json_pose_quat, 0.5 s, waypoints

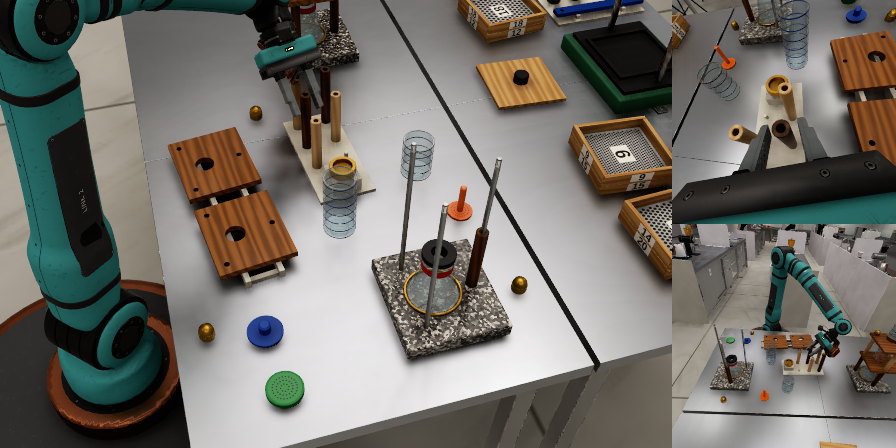R 565 72 112, -7 -71 -71, -100 9 0, 38. Base. Camera -37 -847 1008, 39 54 -75, 81 -59 0
{"arm": {"position": [0.565, 0.072, 0.112], "rotation": [0.284, 0.622, -0.683, 0.259], "gripper": 0.038}, "base": [0.000, 0.000, 0.000]}

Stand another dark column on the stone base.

{"arm": {"position": [0.564, 0.072, 0.119], "gripper": 0.009}}
